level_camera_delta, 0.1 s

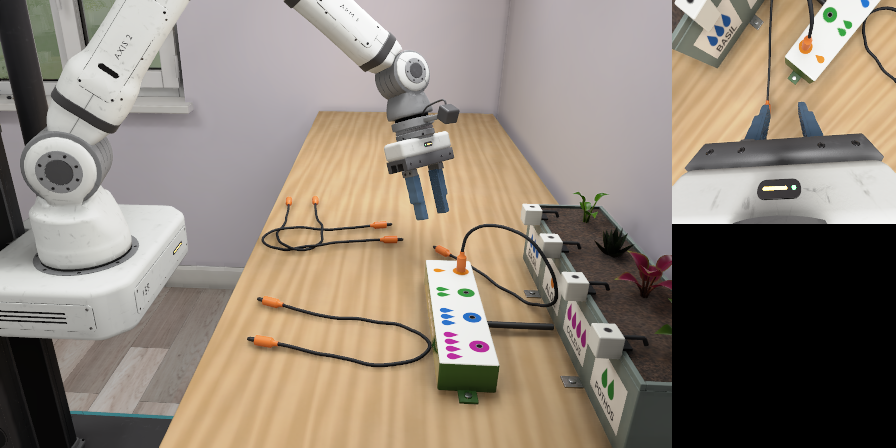R 158 366 878, 23 92 -31, -78 -1 -62, 40. Base. Camera 464, 0 41 91, 100 0 0

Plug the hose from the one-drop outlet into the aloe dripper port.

R506510514524499519500 B500500500
